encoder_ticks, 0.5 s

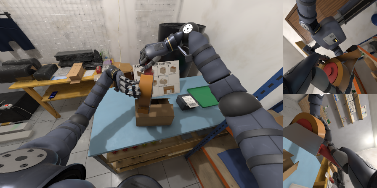R joints 85 0 -48 58 102 -83 -77, 571 137 1168, 25 44 -86, -60 77 22, 0, tips 65 96 79, 22 52 85, 5 46 78, -12 43 71, -29 47 69. L joints 40 32 -16 94 146 -98 -138, 431 119 1141, 6 -100 3, 99 5 -16, 96, tips 19 14 122, 23 -107 124, 6 -106 125, -11 -103 122, -27 -98 105. Torso joints 681. Base. Head 17 43. Camera 130 25 1398, 70 22 -68, 30 -96 0
3018,2045,1504,2703,3214,1109,1168,0,65,96,79,22,52,85,5,46,78,-12,43,71,-29,47,69,2505,2407,1864,3115,3712,931,473,96,19,14,122,23,-107,124,6,-106,125,-11,-103,122,-27,-98,105,681,0,0,2048,2244,2537

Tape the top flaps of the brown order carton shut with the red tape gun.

3016,2047,1503,2711,3212,1111,1168,0,64,95,79,22,49,80,5,47,73,-12,44,68,-29,46,68,2508,2407,1863,3115,3711,930,473,96,14,35,109,21,-126,109,5,-126,112,-12,-123,111,-30,-121,88,681,0,0,2048,2243,2536
